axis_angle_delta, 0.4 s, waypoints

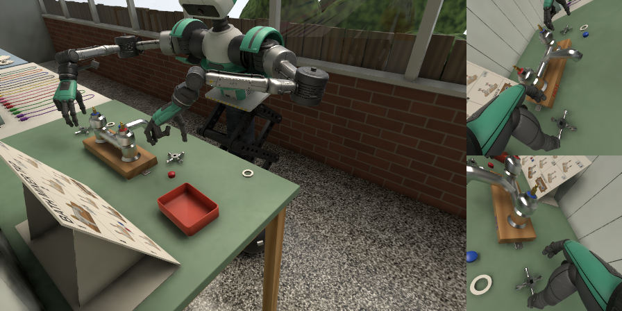R 620 -255 923, 0 0 -100, 71 71 0, 86, tips 15 -4 124, 24 97 126, 6 98 125, -10 41 66, -21 39 60. L 518 176 934, 0 0 -100, -71 71 0, 80, tips 15 -1 125, 24 -94 126, 6 -98 125, -10 -40 66, -22 -39 59. Base. Camera 943 839 1380, -61 -56 -56, -66 75 -4

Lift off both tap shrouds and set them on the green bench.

right position: -0.2 7.7 6.9; rotation: -0.35 0.78 0.52 0.1; gripper: 7.4; thumb: 0.0 0.8 0.0; index: 0.0 -0.5 0.0; middle: 0.0 -0.7 0.0; ring: 0.0 0.1 0.0; little: 0.0 0.0 0.0
left position: 3.4 -3.1 8.7; rotation: -0.08 0.89 -0.45 0.1; gripper: 6.8; thumb: 0.0 -0.6 0.0; index: 0.0 0.5 0.0; middle: 0.0 0.8 0.0; ring: 0.0 0.0 0.0; little: 0.0 0.0 0.0
base: 0.0 0.0 0.0
